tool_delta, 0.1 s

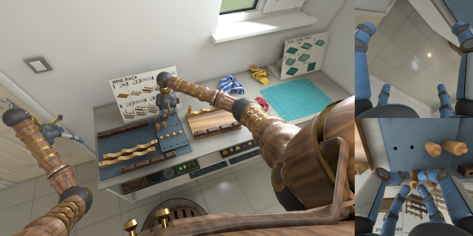R -64 854 614, 0 100 -1, -87 1 50, 30, tips 0 -25 178, 25 0 179, 0 25 179, -25 -1 179. L -639 817 356, 0 100 0, 95 0 30, 195, tips 0 110 179, 110 0 179, 0 -110 179, -110 0 179. Base. Head -18 56. Camera 941, 0 83 55, 100 0 0

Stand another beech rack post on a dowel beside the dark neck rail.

R499499519500500500497t500502501i497500500m500497500r503501500 L500500500 B500500500
